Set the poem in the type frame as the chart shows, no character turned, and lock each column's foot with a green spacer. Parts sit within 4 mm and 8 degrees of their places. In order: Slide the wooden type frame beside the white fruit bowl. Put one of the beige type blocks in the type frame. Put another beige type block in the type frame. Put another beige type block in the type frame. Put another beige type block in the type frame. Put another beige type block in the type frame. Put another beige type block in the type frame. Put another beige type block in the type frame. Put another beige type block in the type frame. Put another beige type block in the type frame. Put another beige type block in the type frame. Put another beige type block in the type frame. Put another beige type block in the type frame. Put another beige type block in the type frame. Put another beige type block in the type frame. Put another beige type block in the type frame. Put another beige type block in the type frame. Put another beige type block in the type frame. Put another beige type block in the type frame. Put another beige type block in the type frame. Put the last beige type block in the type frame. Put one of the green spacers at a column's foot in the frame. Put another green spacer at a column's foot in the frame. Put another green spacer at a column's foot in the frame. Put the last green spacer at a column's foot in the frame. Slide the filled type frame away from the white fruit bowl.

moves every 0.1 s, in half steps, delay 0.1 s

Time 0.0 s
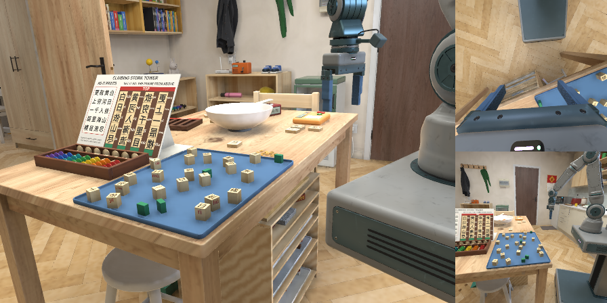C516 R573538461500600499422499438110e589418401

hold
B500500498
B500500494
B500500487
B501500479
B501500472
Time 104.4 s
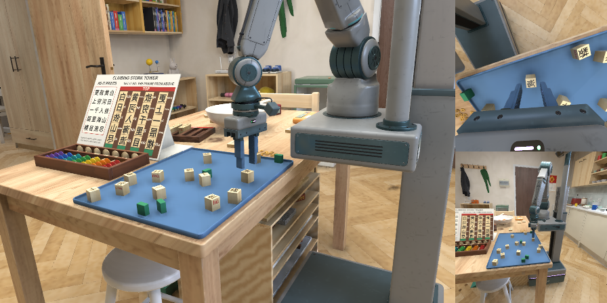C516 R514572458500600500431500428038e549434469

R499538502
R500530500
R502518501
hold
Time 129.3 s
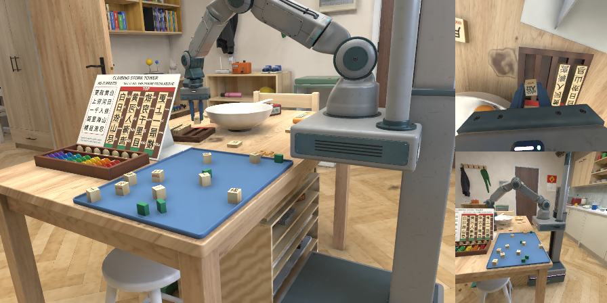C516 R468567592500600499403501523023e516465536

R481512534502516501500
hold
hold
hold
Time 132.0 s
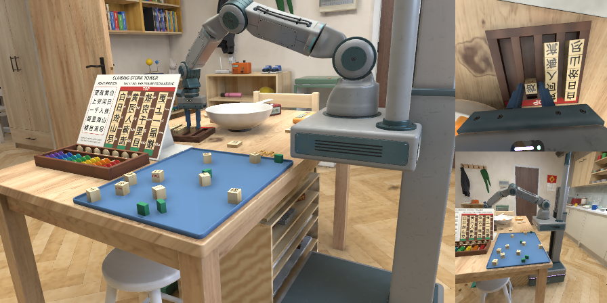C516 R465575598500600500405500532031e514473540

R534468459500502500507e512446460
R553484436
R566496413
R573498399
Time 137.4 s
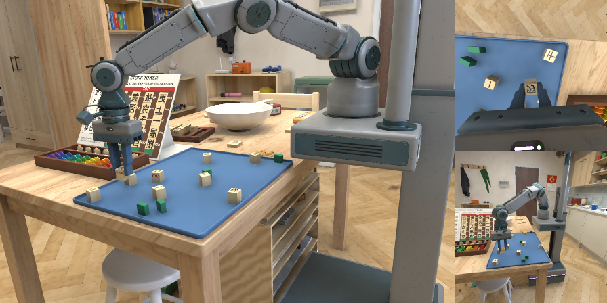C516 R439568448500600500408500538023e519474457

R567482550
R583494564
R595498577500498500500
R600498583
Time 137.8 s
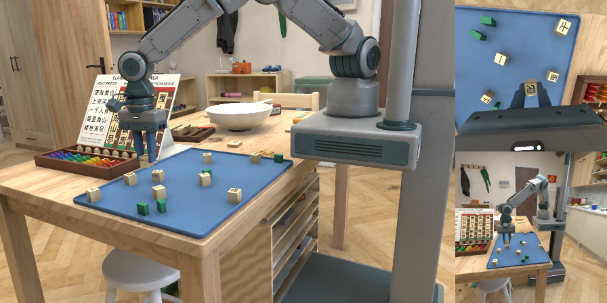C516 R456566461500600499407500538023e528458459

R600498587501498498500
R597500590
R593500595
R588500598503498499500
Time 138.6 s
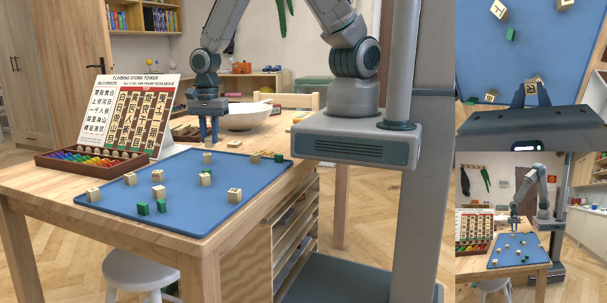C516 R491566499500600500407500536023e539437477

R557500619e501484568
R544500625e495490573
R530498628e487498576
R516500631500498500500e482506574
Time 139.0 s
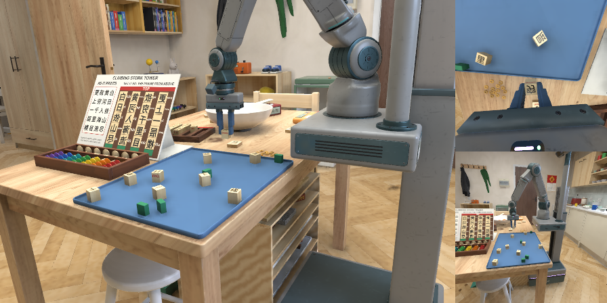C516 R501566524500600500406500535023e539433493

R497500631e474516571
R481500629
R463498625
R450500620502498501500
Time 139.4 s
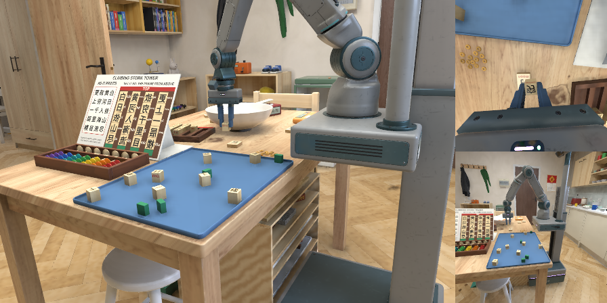C516 R498566554500600499406500534023e532438511

R434500612
R423500606500498500500
R415502599
R409504593502498501500
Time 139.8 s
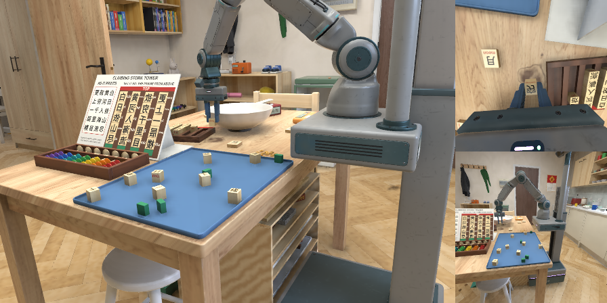C516 R485566574501600499406501533023e525447520

R412508579
R419510564
R438514548
R457514531
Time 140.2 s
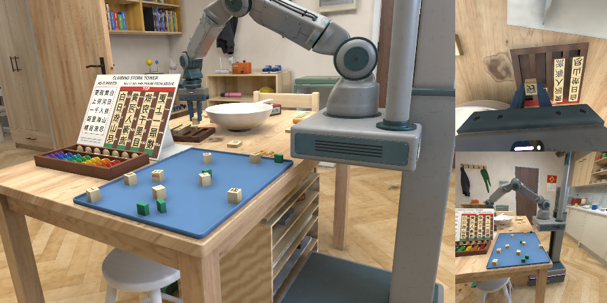C516 R467567590501600500405501532023e516462531

R478510513
R492502504
hold
hold
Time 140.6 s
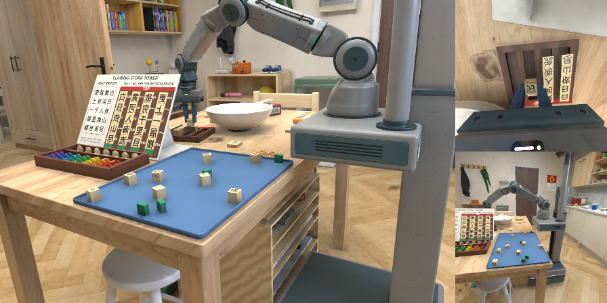C516 R463569592500600500405500533023e514468534

hold
R500512500
R499524502
R501530503
R501526503
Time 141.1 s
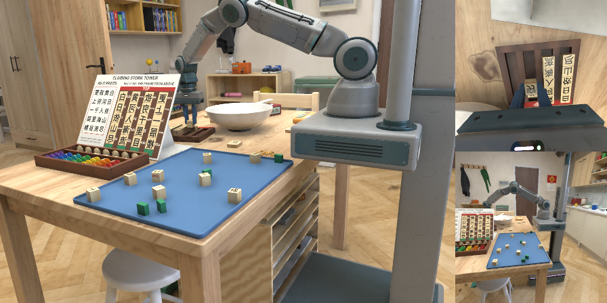C516 R463572592500600500405500532023e513470535

R501524503
R501520503
R501516503
R501512503
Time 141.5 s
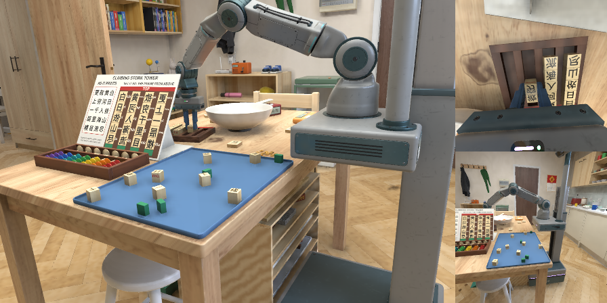C516 R463577593500600500405500532023e512472536

hold
hold
R500502500
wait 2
R500502500500500500510
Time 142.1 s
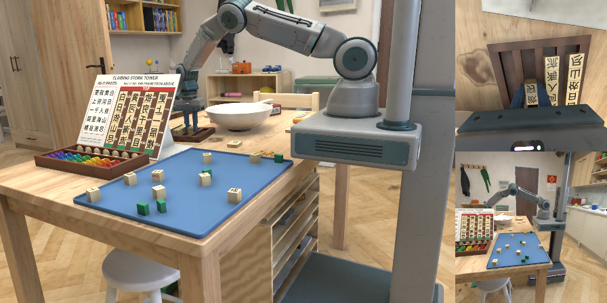C516 R463578593500600500405500532023e512473536

R500502500500500500508
hold
hold
R502486501
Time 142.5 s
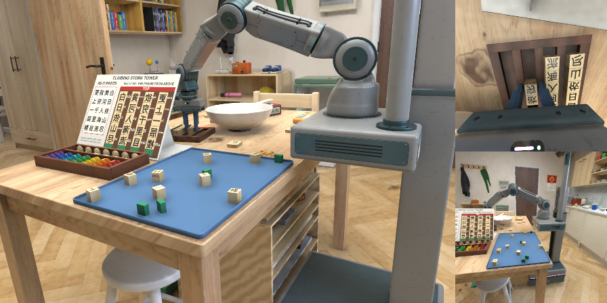C516 R463578593500600500405500532031e512474537

R500464500
R508452495500498500500
R524454487501494498500
R544468471503490499507e519444466
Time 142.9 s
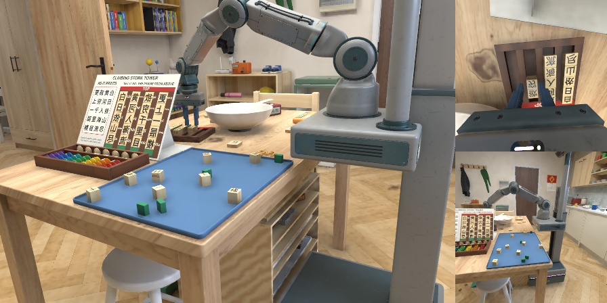C516 R465571593500600500405500532031e514470535

R564484453503486499500e525434456
R578496431504484499500e529428449
R583498413505480498500
R573498392505478498500
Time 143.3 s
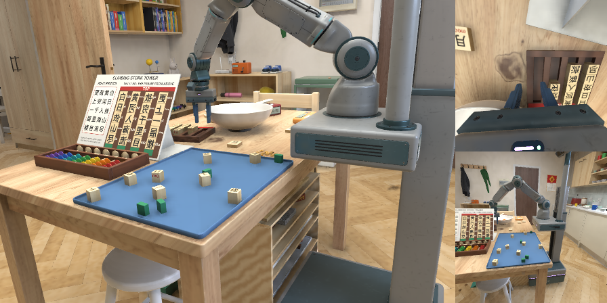C516 R481568579500600504402500520038e521452524

R554500379505478498500
R534500372505478498500
R512500366505478498500
R491500365504478499500
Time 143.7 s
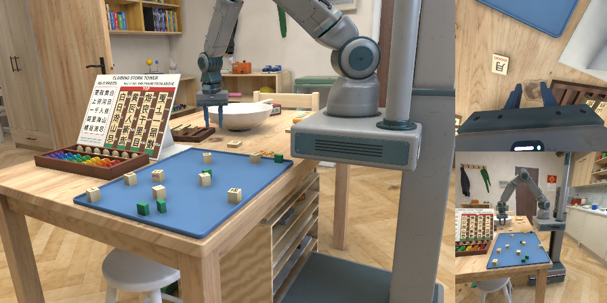C516 R489568556500600507400500505038e526443513

R476502366504478499500
R466500371504478499500
R457500372504478499500
R447500377504478499500
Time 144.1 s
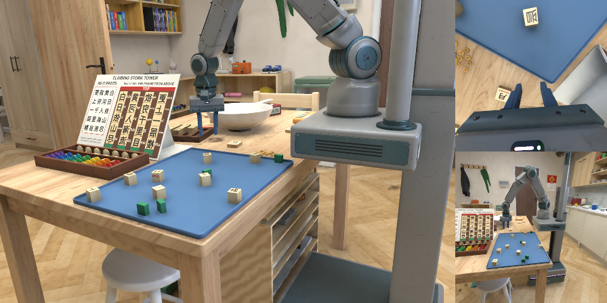C516 R484568529499599511401500489038e529440495

R440502378504478501500
R435500381504478501500
R432500384504478501500
R426500386506478502500
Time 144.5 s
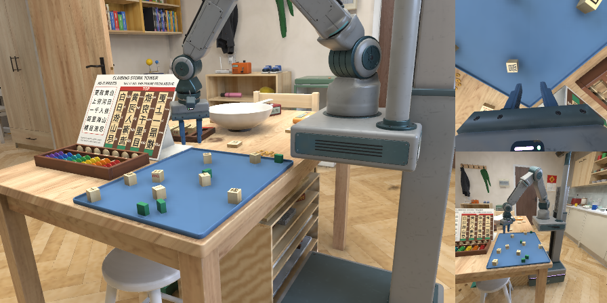C516 R472568504497599514404500474038e530445478

R423500389506478502500
R422500391505478504500
R420500392503478503500e487554448
R417500393503476503500
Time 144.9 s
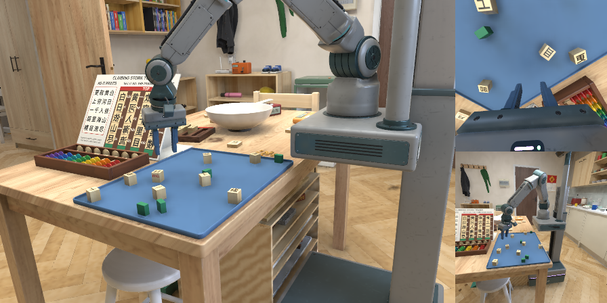C516 R454568478492598517410500457038e527456462

R415500395505476504500
R413500398505478504500
R413502398503478503500
R416506404503478503500
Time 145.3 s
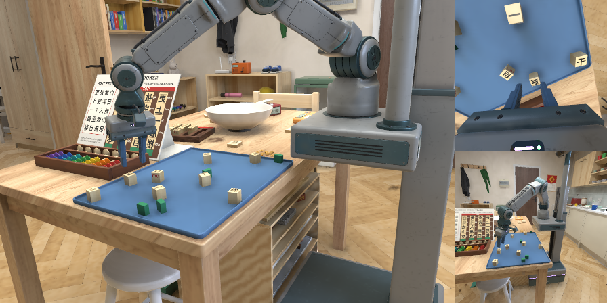C516 R438568458488597519417501444038e523468457

R423512414503480503500
R435514432502484505500
R453516453501490504500
R472512473499494502500
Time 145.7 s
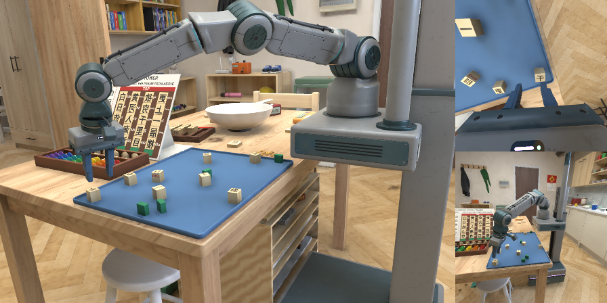C516 R424571441484597520425501434038e515489456

R487506489
hold
hold
hold
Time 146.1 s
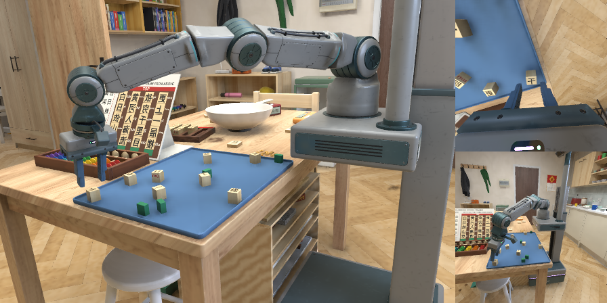C516 R421572439483597519426501433038e512498458

hold
R497516501
R497532503
R497538503
R498528499
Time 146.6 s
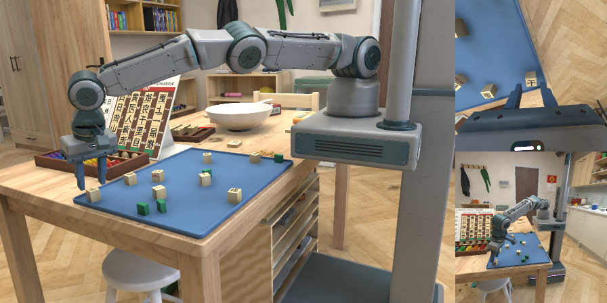C516 R421576440483597519426501433038e511502458

R501516498
R502508501500498500500
hold
hold
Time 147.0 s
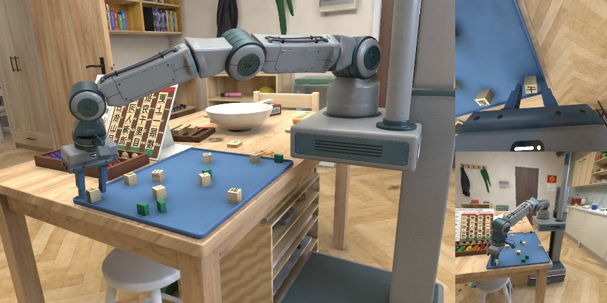C516 R421580439483597519427500432038e511503458

hold
R500500500500500500478
R500498500
hold
hold
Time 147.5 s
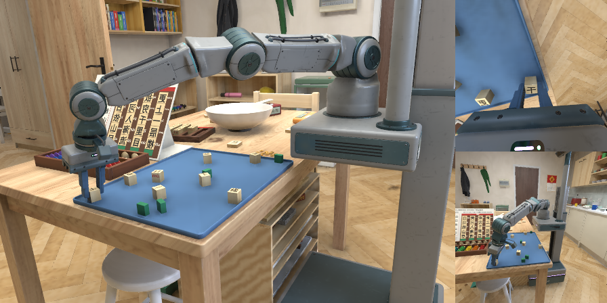C516 R421579439483597519427500432023e511503458

R500496500
R500478500
R500458500500500500490
R505448504500498500500
R512448513500494500500
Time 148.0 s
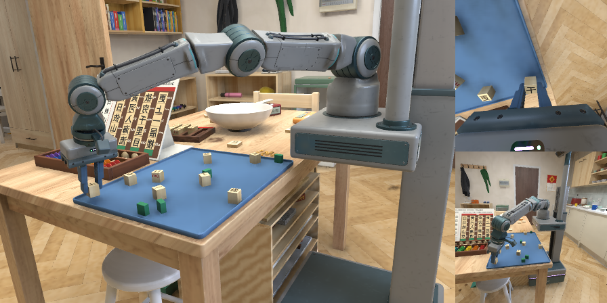C516 R421574439483597519427500432023e512497458

R524458528500488500500
R539468544500480500500
R557484561502472501500
R568492576502464501500e546384514
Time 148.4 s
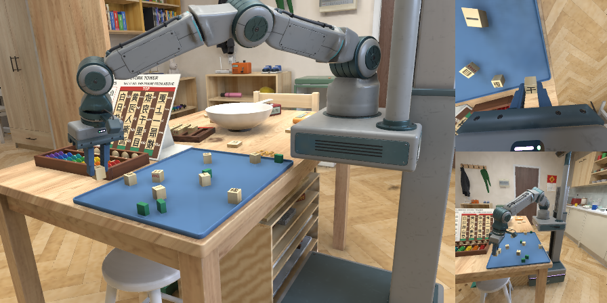C516 R425567444481597517433500426023e517482456

R580500591501458498500e542390537
R587500602501454498500
R588500609501452498500
R585500612501452498500
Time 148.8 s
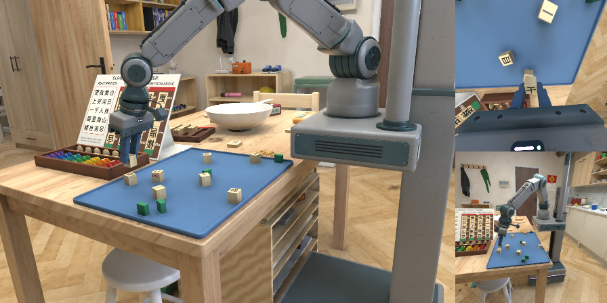C516 R443566465475596510462500408023e527453468

R580502614501452498500
R577502615501452498500
R572500618501452498500
R566500622501452498500
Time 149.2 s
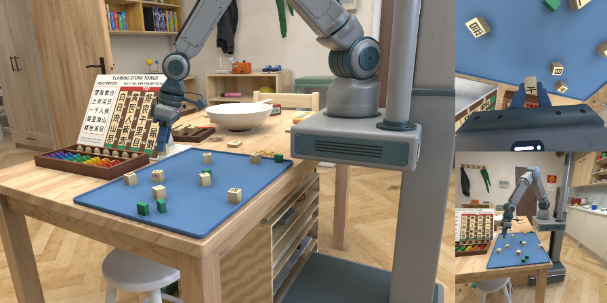C516 R457566486474596502491500400023e530442487

R559500624501452498500
R553500623501452498500
R545500627501452498500
R537500633500452500500
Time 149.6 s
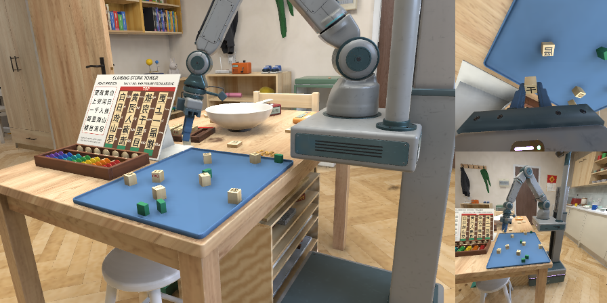C516 R471566514476597492531500405023e537437524

R527500637500452500500
R518502638500452500500
R505502638500450500500
R492500640501450498500
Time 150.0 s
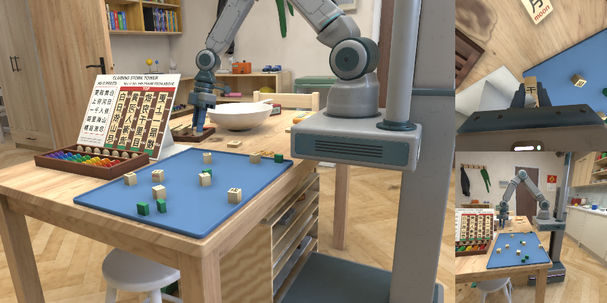C516 R475566542480597484562500421023e545443552

R478500637501452498500
R465504632500452500500
R456508620502456501500
R452510604502460501500
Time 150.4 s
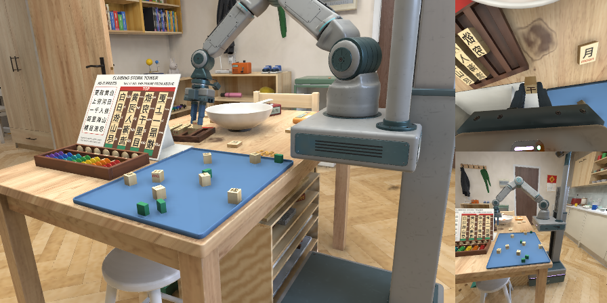C516 R471566566486597478583499445023e547454566

R458510576502468501500
R466512552502478501500
R479508529502488501500
hold
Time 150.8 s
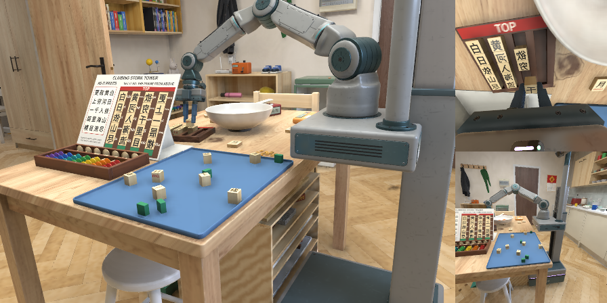C516 R462568584492597476594500466023e541470573

hold
R500500500
hold
hold
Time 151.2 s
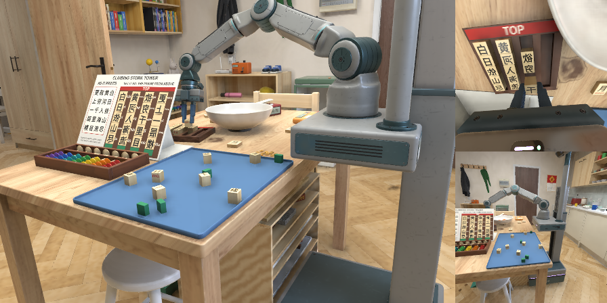C516 R461568585492597476595500468023e540472573

R501500498
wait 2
R500508500500498500500
R500520500
R500528500500498500500
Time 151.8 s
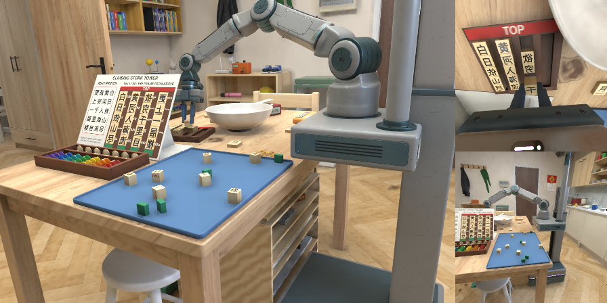C516 R461570585492597476595500468023e540473574

R500528500
R501524503
R501522503
R501518503
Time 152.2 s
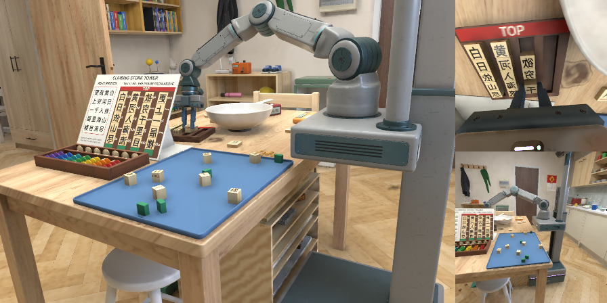C516 R461575585492597476595500469023e539476574

R501516503
R501510503
R502504501
hold
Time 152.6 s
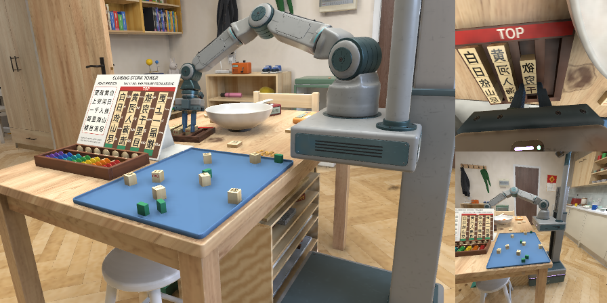C516 R461577586492597476595500469023e539478575

hold
R500500500
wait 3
R500500500500500500510
R500500500500500500508
R500496500
